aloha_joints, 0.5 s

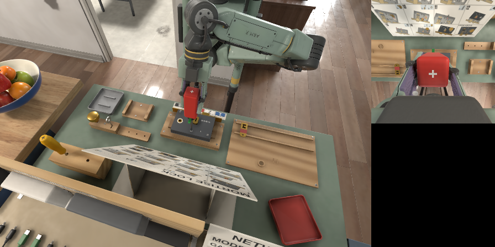R joints -72 109 46 126 63 104 116, 566 12 215, 30 0 -95, 1 -100 0, 41. Torso joints 604. Base. Camera 931 109 687, -51 -17 -84, -28 96 -2
[-1.264, 1.900, 0.801, 2.192, 1.103, 1.808, 2.017, 0.34, 0.604, 0.000, 0.000, 0.000]

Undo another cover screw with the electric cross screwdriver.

[-1.265, 1.887, 0.816, 2.210, 1.115, 1.799, 2.012, 0.25, 0.604, 0.000, 0.000, 0.000]
